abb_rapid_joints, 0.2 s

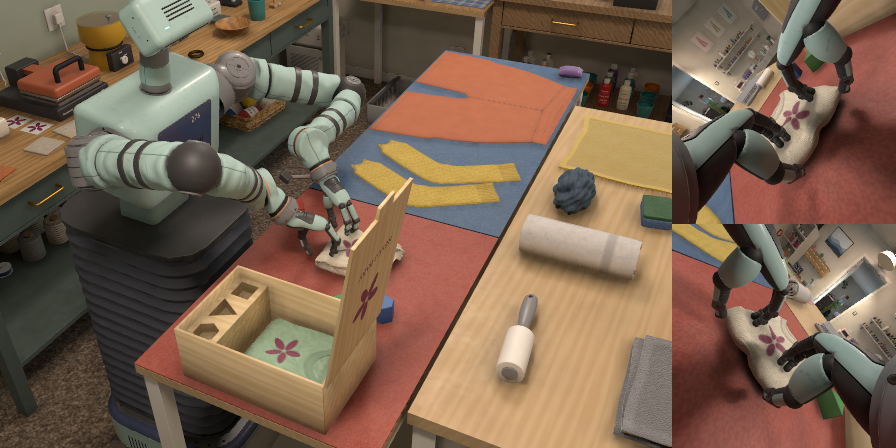R joints 114 38 -113 126 52 -72 138, 444 -3 40, 15 5 -99, 92 35 16, 36, tips 13 15 104, 18 64 106, 4 63 105. L joints 61 57 -62 134 56 -90 96, 443 95 39, 14 -5 -99, -92 36 -15, 36, tips 12 -15 104, 18 -64 105, 3 -64 105. Torso joints 219. Base. Camera 1076 -1083 1004, -39 71 -58, 89 46 -3
T_ROB_R: MoveAbsJ [114.3,38.3,-113.2,125.7,52.4,-72.3,137.9], vmax, fine, tool0;
T_ROB_R: g_MoveTo 36.0;
T_ROB_R: Set_thumb [12.9,15.0,104.3];
T_ROB_R: Set_index [17.8,63.8,105.5];
T_ROB_R: Set_middle [3.8,63.5,105.1];
T_ROB_L: MoveAbsJ [60.9,56.7,-61.8,134.4,55.5,-90.2,96.2], vmax, fine, tool0;
T_ROB_L: g_MoveTo 36.2;
T_ROB_L: Set_thumb [12.5,-15.0,104.4];
T_ROB_L: Set_index [17.9,-63.6,105.2];
T_ROB_L: Set_middle [3.0,-64.0,105.2];
Set_torso [218.8];
Set_base [0.0,0.0,0.0];

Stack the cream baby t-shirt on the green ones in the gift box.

T_ROB_R: MoveAbsJ [112.1,37.1,-113.8,124.6,50.3,-73.0,138.9], vmax, fine, tool0;
T_ROB_R: g_MoveTo 35.8;
T_ROB_R: Set_thumb [13.0,15.1,104.3];
T_ROB_R: Set_middle [3.8,63.3,105.1];
T_ROB_L: MoveAbsJ [58.9,55.8,-62.7,133.3,52.2,-88.9,95.6], vmax, fine, tool0;
T_ROB_L: g_MoveTo 36.3;
T_ROB_L: Set_thumb [12.6,-14.7,104.4];
T_ROB_L: Set_index [17.9,-63.6,105.1];
